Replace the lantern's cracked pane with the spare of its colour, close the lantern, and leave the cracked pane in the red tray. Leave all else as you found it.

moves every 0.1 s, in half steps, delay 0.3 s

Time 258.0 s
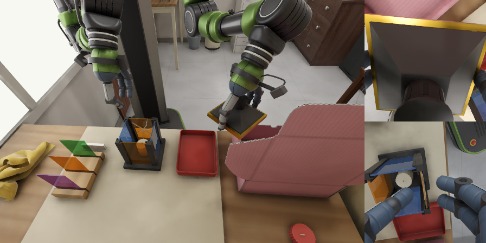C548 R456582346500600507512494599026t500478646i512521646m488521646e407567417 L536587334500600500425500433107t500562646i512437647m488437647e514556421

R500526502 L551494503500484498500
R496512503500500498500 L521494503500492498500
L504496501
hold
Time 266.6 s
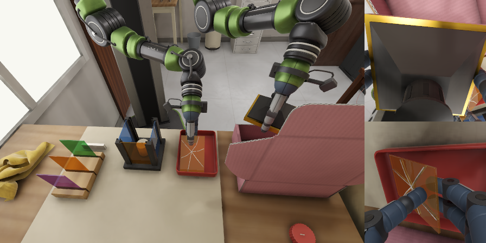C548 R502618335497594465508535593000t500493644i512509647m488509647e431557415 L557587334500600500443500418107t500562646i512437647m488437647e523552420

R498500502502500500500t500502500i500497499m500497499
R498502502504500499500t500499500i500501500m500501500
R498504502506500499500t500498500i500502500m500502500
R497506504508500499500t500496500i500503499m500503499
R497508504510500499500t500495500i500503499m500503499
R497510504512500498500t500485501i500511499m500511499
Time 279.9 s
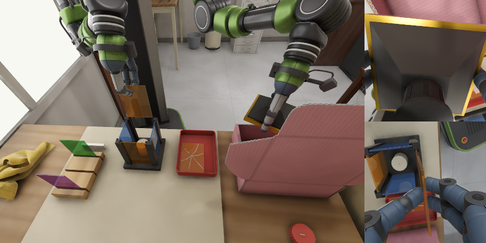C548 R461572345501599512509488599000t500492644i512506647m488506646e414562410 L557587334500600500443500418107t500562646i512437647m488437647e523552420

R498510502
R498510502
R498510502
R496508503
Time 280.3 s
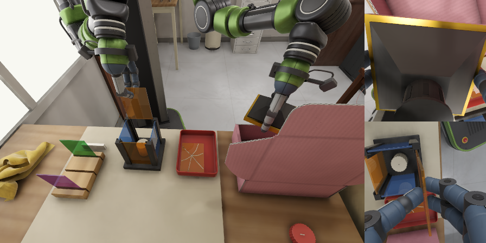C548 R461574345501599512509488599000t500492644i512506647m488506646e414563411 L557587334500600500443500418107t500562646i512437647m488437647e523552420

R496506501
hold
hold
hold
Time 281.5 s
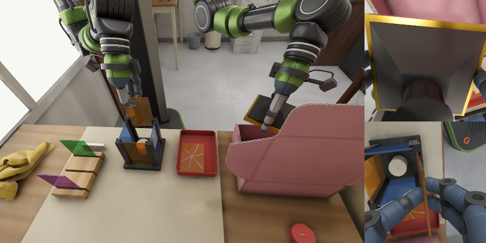C548 R461584345501599512509488599000t500492644i512506647m488506646e411564413 L557587334500600500443500418107t500562646i512437647m488437647e523552420

R496560503
R496552503
R496540503
R498530502
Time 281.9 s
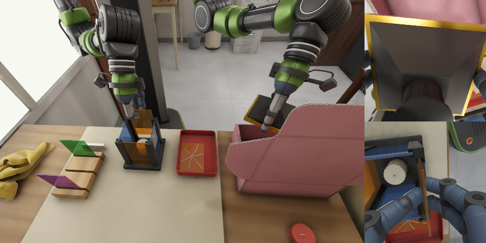C548 R461596345501599512509488599000t500492644i512506647m488506646e408566417 L557587334500600500443500418107t500562646i512437647m488437647e523552420

R498518502
R498510502
R498504502
hold
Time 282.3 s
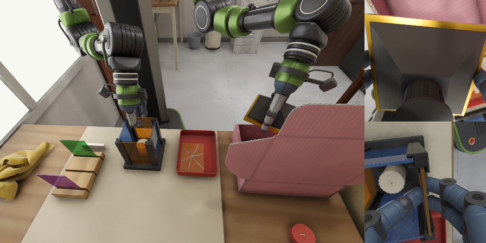C548 R461603345501599512509488599000t500492644i512506647m488506646e407567418 L557587334500600500443500418107t500562646i512437647m488437647e523552420

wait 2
Rt500509496i500491496m500492496 L496496503
Rt500501500i500499500m500499500
Rt500499500i500501500m500501500
Rt500498500i500503500m500503500 L496496503
R498494502t500497499i500504499m500504499 L490496501500502500500
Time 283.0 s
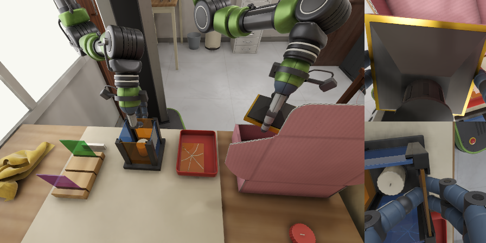C548 R462604345501599512509488599000t500490645i512506647m488507647e406567419 L557587334500600500443500418107t500562646i512437647m488437647e523552420

R498486502t500491500i500511500m500510500 L480498501500506500500
R496470503t500485501i500515500m500514500 L452498500500514500500
R494454503t500489501 L424498502500524500500
R488440502500502500500i500507500 L395498502500532500500
R476434501498504500500 L379498502500536500500
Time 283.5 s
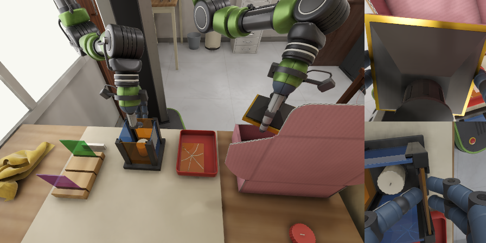C548 R462603345501599512509488599007t500487644i512511646m488511646e407567419 L555587334500600500442500419107t500562646i512437647m488437647e523552420

R448436503496510501500 L371498501500538500500
R420444507494514501500 L371500501500540500500
R396450508494520501500 L371500501500540500500
R386452509492522503500 L371500503500540500500
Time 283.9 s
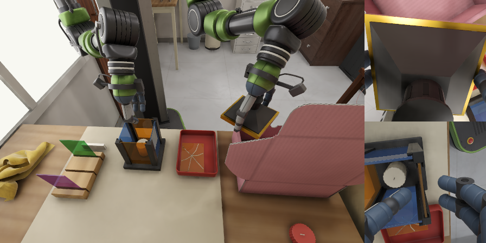C548 R460594345501599511510489599030t500476645i512523647m488522646e407567417 L539588334500600500428500430107t500562646i512437647m488437647e516555421

R382452510492522503500 L371498501500540502500
R382454510492522503500 L371500501500540502500
R384456509492522503500 L373500501500540502500
R390458508492520503500 L373500501500540500500
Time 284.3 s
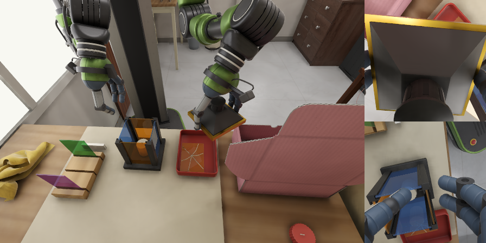C548 R444584346502600507521493597030t500476645i512523647m488523646e401569421 L516588334500600500413501450107t500562646i512437647m488437647e507558422

R412466508494516503500 L373500501500540500500
R438476506496512503500 L373500501500540500500
R468486502 L377500502500538502500
L383502501500536502500
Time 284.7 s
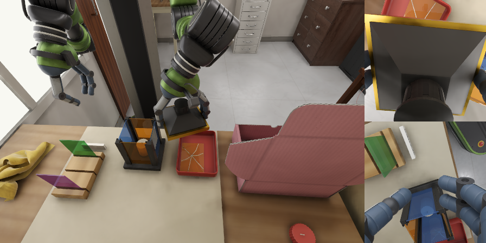C548 R423576347501600502534498594030t500476645i512523647m488523646e395570425 L493589333500600501403500474107t500562646i512437647m488437647e499558420

L406508502500530502500
L432514503500522500500i500515502m500518502
L462520503500512500500
L484522502
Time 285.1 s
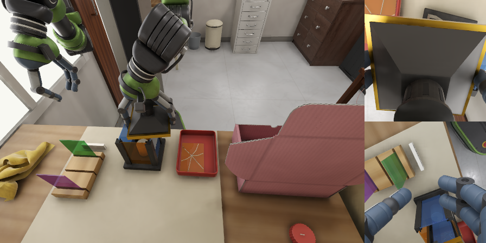C548 R414573347501600500539500592030t500476645i512523647m488523646e393570426 L468590333501600501400501501107t500562646i512437647m488437647e489555416

L496520503
L501514504
L502506502
L502500502
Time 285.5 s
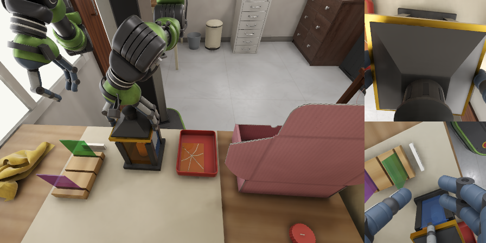C548 R414573347500600500539500592030t500476645i512523647m488523646e393570426 L461593333501600501400501508107t500562646i512437647m488438647e487555416

hold
hold
hold
hold
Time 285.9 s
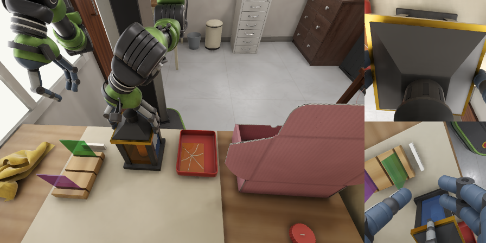C548 R415573347500600500539500592030t500476645i512523647m488523646e393570426 L461596333501600501400501508107t500562646i512437647m488437647e487555416

R503498504 L503498504
hold
R503498504
L503496504
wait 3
L500498502
L500500502
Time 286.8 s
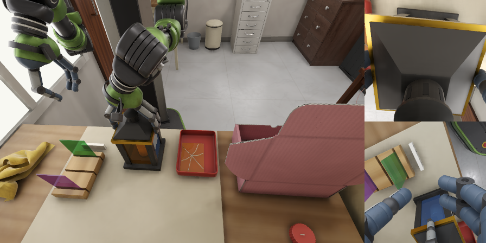C548 R415573348500600500539500592030t500476645i512523647m488523646e394570426 L461596333501600501400501508107t500562646i512437647m488437647e488555416

L498504502
L498506502
L500508502
L500510502
L500510502
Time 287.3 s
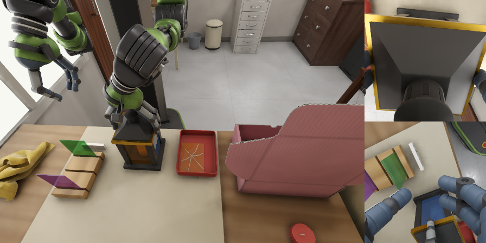C548 R415573348500600500539500592030t500476645i512523647m488523646e394570426 L461597333501600501400500508107t500562646i512437647m488437647e488555416

L501508504
hold
hold
L500500502t500485502i500511502m500513502
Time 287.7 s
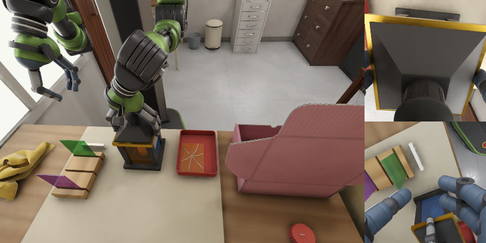C548 R415573348500600500539500592030t500476645i512523647m488523646e394570426 L461599333501600501400501508107t500562646i512437647m488437647e487555417

Lt500495501i500504501m500504501
Lt500501500i500499500m500499500
L500498502t500502500i500498500m500498500
L500494502t500503500i500497500m500497500
L500488502t500504500i500496500m500496500
L500476502t500509500i500492500m500492500
L501462504498498500500t500509500m500493500
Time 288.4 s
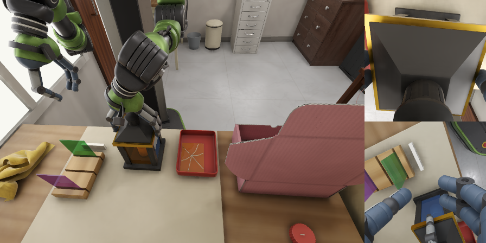C548 R415573348500600500539500592030t500476645i512523647m488523646e394570426 L461599333501600501400501508113t500565645i512435647m488435647e487556417

L501444504496496501500
L501428504494490501500i500499500
L503416504492486503500
L507412505490482503500
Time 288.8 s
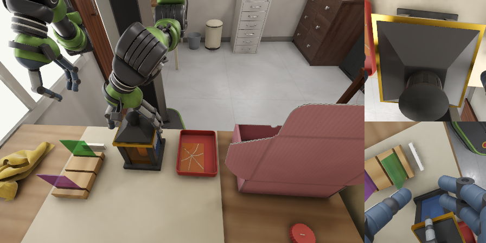C548 R415573348500600500539500592030t500476645i512523647m488523646e394570426 L461594333501600500400500508126t500574645i512427647m488427647e487555416

L523422509490480503500
L542438515490478503500
L569460521492474503500
L588478527492472503500
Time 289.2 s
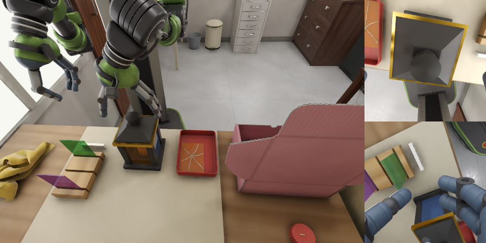C548 R415573348500600500539500592030t500476645i512523647m488523646e394570426 L462580333499600495400499498126t500575645i512426647m488426647e488556417

L601490531492472503500
L605494532493472505500
L603494531493472505500
L594496528492474503500
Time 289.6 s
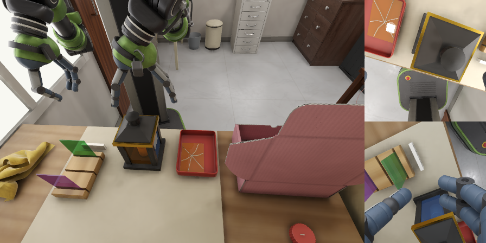C548 R415573348500600500539500592030t500476645i512523647m488523646e394570426 L475573337498599489402497482126t500575645i512426647m488426647e492559421

L574498523494480501500
L550498516496486501500
L527498508498492500500
L511498505
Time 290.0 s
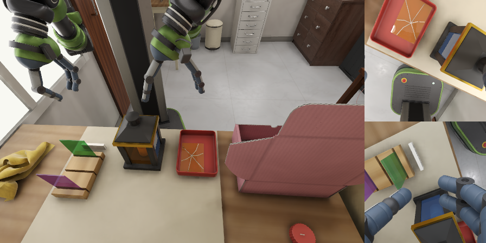C548 R415573348500600500539500592030t500476645i512523647m488523646e394570426 L493572342498599484406492466126t500575645i512426647m488426647e499563429

hold
hold
hold
hold
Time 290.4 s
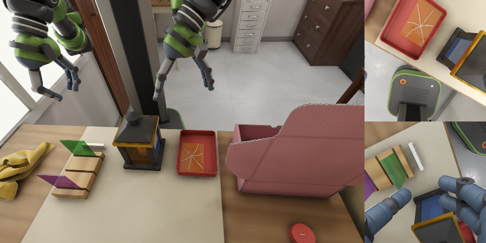C548 R415573348500600500539500592030t500476645i512523647m488523646e394570426 L498572343498598483408491462126t500575645i512426647m488426647e501564432

hold
hold
hold
hold
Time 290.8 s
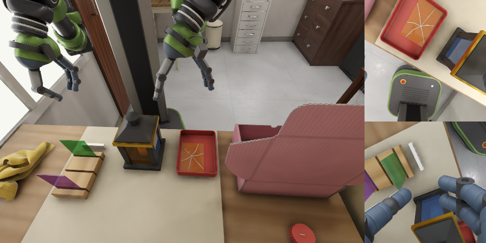C548 R415573348500600500539500592030t500476645i512523647m488523646e394570426 L498572343498598483408492462126t500575645i512426647m488426647e501564432

hold
hold
hold
hold
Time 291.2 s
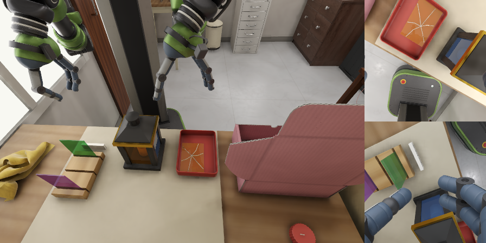C548 R415573348500600500539500592030t500476645i512523647m488523646e394570426 L498572343498598483408492462126t500575645i512426647m488426647e501564432

done
